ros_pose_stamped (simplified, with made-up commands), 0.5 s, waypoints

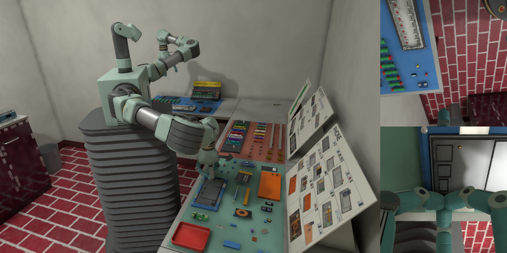R 362 -249 823, 0 0 -100, -80 -60 -1, 0, tips 0 -7 133, 7 4 133, -7 5 133. L 164 588 1122, 0 0 -100, 0 -100 0, 142, tips 0 82 147, 71 -41 147, -71 -41 147. Base. Camera 281 -1075 1450, 1 91 -42, 100 -4 -6
right_pose: {position: {x: 0.3624, y: -0.2491, z: 0.8226}, orientation: {x: -0.894, y: 0.448, z: -0.001, w: 0.002}}
right_gripper: {position: 0.0000}
right_thumb: {thumb_x: 0.0000, thumb_y: -0.0068, thumb_z: 0.1333}
right_index: {index_x: 0.0070, index_y: 0.0044, index_z: 0.1333}
right_middle: {middle_x: -0.0069, middle_y: 0.0045, middle_z: 0.1334}
left_pose: {position: {x: 0.1643, y: 0.5883, z: 1.1225}, orientation: {x: 1.000, y: 0.000, z: -0.001, w: 0.001}}
left_gripper: {position: 0.1421}
left_thumb: {thumb_x: 0.0000, thumb_y: 0.0820, thumb_z: 0.1466}
left_index: {index_x: 0.0711, index_y: -0.0411, index_z: 0.1465}
left_middle: {middle_x: -0.0711, middle_y: -0.0410, middle_z: 0.1465}
base: {forward: 0.0000, left: 0.0000, turn_left: 0.000}

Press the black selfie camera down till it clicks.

right_pose: {position: {x: 0.3625, y: -0.2488, z: 0.8105}, orientation: {x: -0.894, y: 0.448, z: -0.001, w: 0.002}}
right_thumb: {thumb_x: 0.0000, thumb_y: 0.0003, thumb_z: 0.1289}
right_index: {index_x: -0.0019, index_y: -0.0014, index_z: 0.1270}
right_middle: {middle_x: 0.0021, middle_y: -0.0012, middle_z: 0.1270}
left_pose: {position: {x: 0.1642, y: 0.5888, z: 1.1222}, orientation: {x: 1.000, y: 0.000, z: -0.001, w: 0.001}}
base: {forward: 0.0000, left: 0.0002, turn_left: 0.000}
